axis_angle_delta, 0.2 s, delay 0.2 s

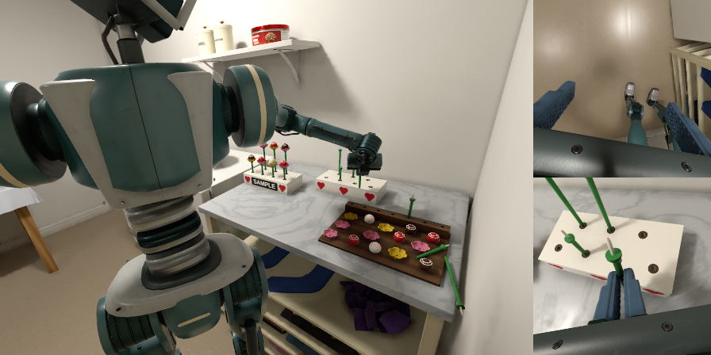R 183 -684 135, 58 -42 -70, -60 -80 -1, 7. L 473 317 269, 0 0 -100, 0 -100 0, 110. Base. Camera -513 -33 508, 87 -32 -38, -38 -92 -8

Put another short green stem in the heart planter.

right position: 2.2 -1.8 0.4; rotation: -0.18 -0.34 0.92 22.3; gripper: 0.0
left position: 0.0 0.0 0.0
base: 0.0 0.0 0.0
